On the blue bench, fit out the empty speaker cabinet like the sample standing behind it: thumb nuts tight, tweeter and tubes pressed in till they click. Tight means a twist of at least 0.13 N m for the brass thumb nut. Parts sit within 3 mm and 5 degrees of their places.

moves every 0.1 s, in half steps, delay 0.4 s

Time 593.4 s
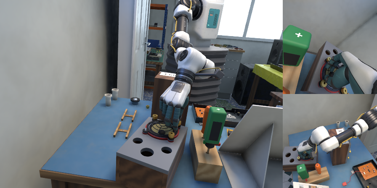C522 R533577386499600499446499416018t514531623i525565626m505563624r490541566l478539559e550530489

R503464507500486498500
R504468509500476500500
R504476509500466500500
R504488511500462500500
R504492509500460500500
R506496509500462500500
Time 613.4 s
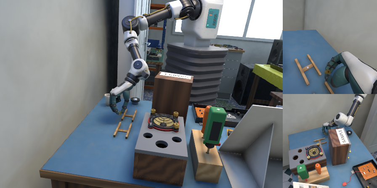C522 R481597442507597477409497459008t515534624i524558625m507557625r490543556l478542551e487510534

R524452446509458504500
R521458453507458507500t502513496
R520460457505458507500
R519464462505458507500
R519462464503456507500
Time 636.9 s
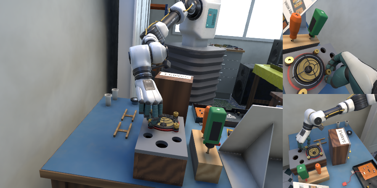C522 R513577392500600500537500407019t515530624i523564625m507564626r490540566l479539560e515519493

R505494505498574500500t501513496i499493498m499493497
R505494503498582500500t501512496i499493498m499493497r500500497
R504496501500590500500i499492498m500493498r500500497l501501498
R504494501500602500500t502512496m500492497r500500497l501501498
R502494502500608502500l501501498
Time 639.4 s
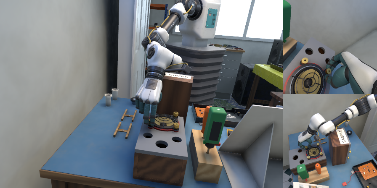C522 R513578392500600501478501402017t515532624i524564625m506563625r490540561l479539556e518527497

R502496502500464498500l500500501
Rr500500501
R503496506
hold
Rt500504500i500497500m500497500
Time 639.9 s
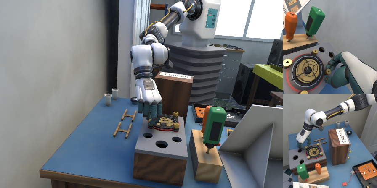C522 R513577392500600500534500406019t515530625i524564625m506564625r490540565l479539558e515519494

Rt501505499i500499500m500499500
R501496504500504500500t500503500i500498500m500498500
R501496504500524500500t501504499i500498500m500498500
R503496504500548500500t501509497i499495498m500496498r500500498l501500498
R503496506500564500500t501507498i499496499m500497499r500500497
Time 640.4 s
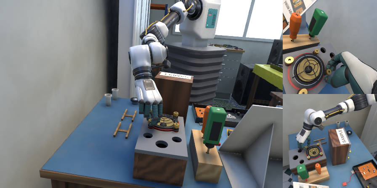C522 R513577392500600500537500407016t515531625i524562625m506563625r490540566l478539559e515519493

R505496505498572500500t501507498l501501497
R505494503498580500500t501508498i499495499m500497499r500500497
R505496503500588500500t502509497i499494498m500495498r500500497l500500498
R504496501500598500500t502510497i499493498l500500498
R502496502500606502500t502512496i499492497m499493497r500500497l500500498
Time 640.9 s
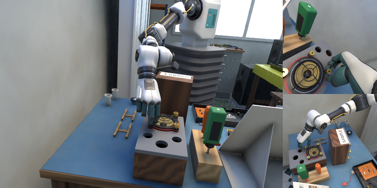C522 R513578392500600501507500400011t515535624i524562625m506561625r490540563l479539557e513522496

R502494502500606502500t502514495i499491497l500501498
R502494502500602500500r500501497l500501498
R502494502500574500500t502515495l500501498
R502494502500538502500l500501498
R501494504r499501499
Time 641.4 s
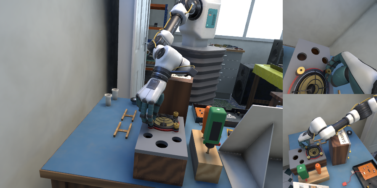C522 R513578392500600500435500424010t515536624i524561625m506560625r491540560l479540554e526530494

hold
Rt502513496i498493498r499501499
hold
Rt502511496i498494498m501495498r500501499
Rt502510497
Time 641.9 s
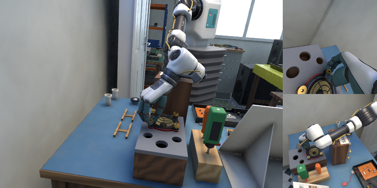C522 R514578392500600500410500457008t515536624i524560625m505560624r490541557l478541551e543528484

Rt502509497i499494498m500496499r500501499
R501492504t501509497
Rt501508498i499495499m500497499
hold
Rt501507498
R501494504t501505499i499497499m500498499
R501494504500498500500t500501500i500499500m500499500
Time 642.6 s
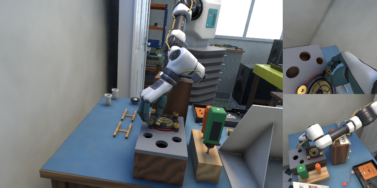C522 R514577392500600500410500457010t515536624i524561625m506560625r490543556l478542551e543528485

R499494504500486500500t500499500i500502500m500502500
R499494504500452500500t500497500i500504500m500504500
R499496506500420500500
R499496506500396500500i500501500
R499496506500390498500t500498500r500499502l500499502
R499496506500396498500r500499505l500499504
R501496504500406498500t500498500r500498507l500499504
R502496502500414500500l500499504
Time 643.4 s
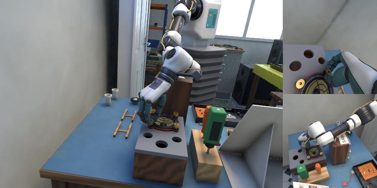C522 R514577392500600500424500435016t515533624i524564626m506563625r490543556l478542551e534530490

R500496502498422498500r500499504l501499503
R498496502500428498500l501499503
R498496502500436498500r500500502
R503494504500460500500r500500502l500500502
R505496505498482500500
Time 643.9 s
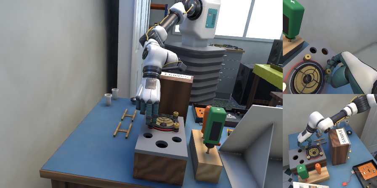C522 R513577392500600501495501400018t515530624i524564626m506564625r490541562l478540555e514524497

R503496506l500500501
Rr500500501
Rt500501500i500498500m500499500
Rt500503499i500498499
R503496504500504500500t501508498i499495499m500496499r500500498l500500499
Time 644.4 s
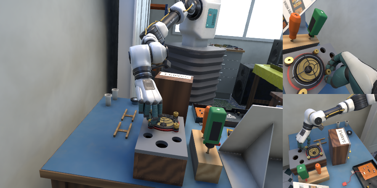C522 R513577392500600500537500407019t515530624i524564626m506564625r490540565l479539559e515519493

R501496504500520500500t500503499i500498499m500499499r500500499l501500500
R503496504500542500500t501507498i499495499m500497499r500500498l500500499
R503496504500560500500t501509497i499494498m500497498r500500497l501500497
R503496504500570500500m500496499
R503496504500580500500t502509498r500500497
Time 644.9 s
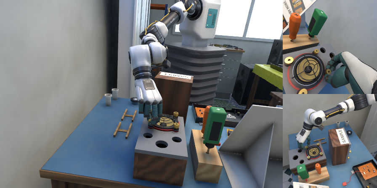C522 R513577392500600500535500406013t515534623i524561625m506562625r490540565l479539559e515519493

R503496504500586500500r500500497l501500498
R504496501500596500500l500500498
R502496502500606502500t502510497i499493498m500495498r500500497l500500498
R502496502500608502500t503512496r500501497l500500498
R502496502500604502500t503513496i499492498m500495498l500501498
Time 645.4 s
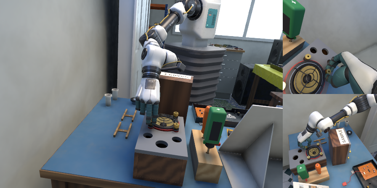C522 R513577392500600500483500401011t514535623i524561625m506561624r490540562l479539556e515524498

R502496502500580502500t503514495i498491497m499494497r500501498
R502496502500544502500r500501498l500501499
R501496504m499493497l500501499
hold
Rr499501499l500501499
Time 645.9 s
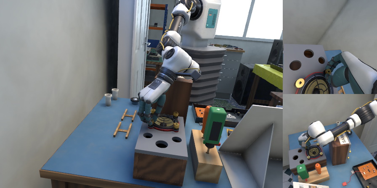C522 R514577392501600500415501447010t515535623i524560625m506561624r490541558l479540553e536530489

hold
hold
R501494504500498500500t502507498i499496499m500497499
R499494504500490500500t500499500i500499500m500499500r501500500
R499496504500460500500t500498500i500502500m500502500
R499496504500426500500
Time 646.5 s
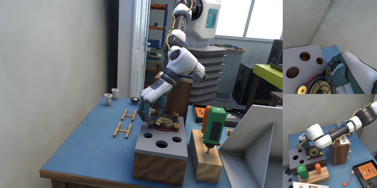C522 R514577392500600500410500457009t514536623i524559625m505560624r490542556l478542551e543527484

R499496506500400500500
R499494506500390498500
R501494504500394498500m500499500
R501494504498404498500
R502494502498412498500
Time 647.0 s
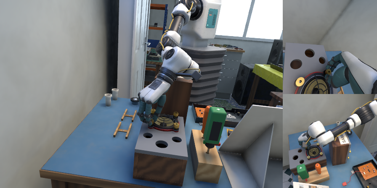C522 R513578392500600501427500431013t514533623i524561625m505562624r491542556l478542551e535530489

R500494502498420498500
R500494502500426498500
R501494504500434500500i500498499
R502494502500454500500
hold
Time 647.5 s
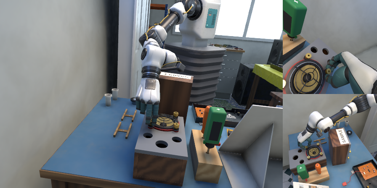C522 R513578392500600501500501400013t514534623i524563625m505561624r491542556l478542551e514524498

hold
R501496506
Ri500500501
hold
Rt501499501i500502501m501502501r499498510l501497509
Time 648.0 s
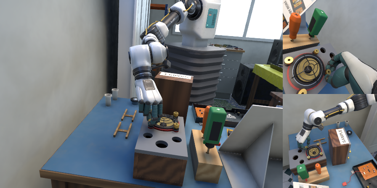C522 R513577392500600500537500407013t514533623i524561624m505561624r491542556l478542551e516519492

R503496504500502500500t502506499i499498499m501499500r499498509l501498507
R503496504500514500500t502512497i499495498m501496499r499499504l500499504
R503496506500538500500t502516495i499492497m500493497r500500497l500500498
R503494506498558500500i499493498r500500497l501500497
R505494503498568500500m499494498r500500497l501501498
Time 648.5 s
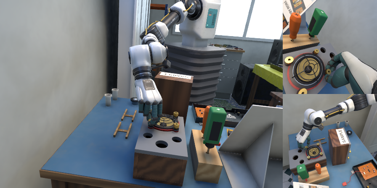C522 R513577392500600500537500407014t514533624i524562625m506562624r490541560l479539555e515519493

R505494503500576500500i499493498m500493498r500501497l501501498
R504494501500586500500i499492498m500493498l500500498
R504496501500596500500r500501497l500500498
R504496501500604500500
R504496501500608500500
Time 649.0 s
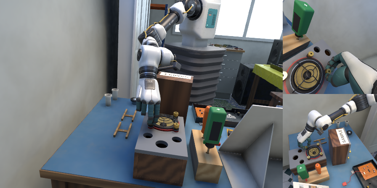C522 R513577392500600500500500400009t515537623i524561625m506560624r490540560l479540555e513522497

R502496500500604502500i498493498r500501499l500501499
R502496502500586502500t502512496i498494498m500495498
R502494502500552502500t503511496i498495498r500501499l500501499
Ri499496498r500501499l500501499
R501494504500504500500t503510497
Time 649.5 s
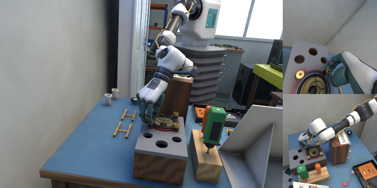C522 R514577392501600500428501431008t514536623i524560625m506559625r490541557l479540552e529531493

Rt503512496i499495498
hold
Rt503509497i499496499m499496498
hold
Rt502506498i500497499m500498499
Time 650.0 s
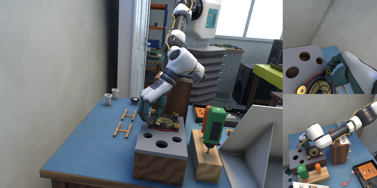C522 R514577392500600500410500457009t515536623i524560625m507559625r490543556l478542551e542528485

R501494504500498500500t500501500i500499500m501500500
R501496504500482500500t500498500i500502500m501502500
R501496504500448500500t500498500m500502500
R499496504500416500500t500498500
R499496504500396500500m500501500
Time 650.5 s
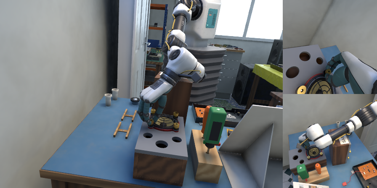C522 R514577392500600500410500457010t515535623i524560625m506560624r490543556l478542551e543528485

R499496506500394500500i500499500
R499496506500398500500
R501494504500406498500t500499500i500499500m500501500r500499502l500499502
R500494502500414498500l500499501
R500496502500422498500l500499501
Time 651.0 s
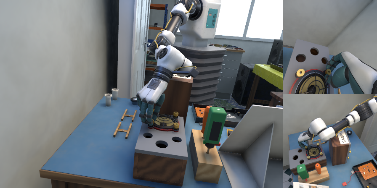C522 R513577392500600500446500416015t515533624i524562625m506562625r490543556l478542551e528530493

R498496502500430500500
R501496504500440500500
R501496504500462500500i500501500
R503496506500484500500
hold
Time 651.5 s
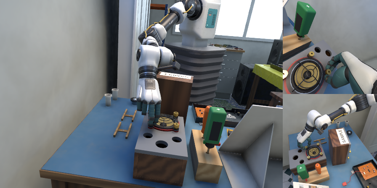C522 R513577392500600500515500401016t515532624i524562625m506563625r490542558l478541552e513522497

Rr500500501l500500501
R501496504t500499500r500500503l501499504
Ri500501500r500499504l501499503
Rm500501500r500498507l501499506
R503496504500502500500t501504500i500498500m500499500r500499505
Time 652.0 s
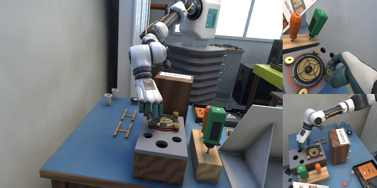C522 R513577392500600500537500407016t515532624i524563625m506563625r490542558l478541552e515519493

R503496504500510500500t500501500i500498500r500500504
R503496504500532500500t501505499m500498499r500500501
R503496504498554500500t500499500m500499500r500500501
R503496504498568500500t501504499i499498499m500499500r500500499
R503496504500576500500t501508498i499495499m500497499r500500497l500500497
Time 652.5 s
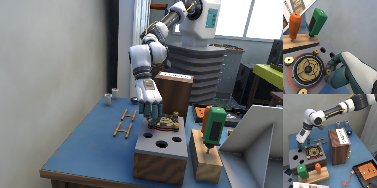C522 R513577392500600500536500407016t515532624i524563625m506563625r490540565l479539559e515519493

R505496503500582500500t502513496i499494498m500495498
R504496501500592500500i499494498r500500497l501500497
R504496501500602500500t502513496i499493498m499494498r500500497l501501498
R502496500500606500500l501501498
R502496500500606502500r500500497l500500498
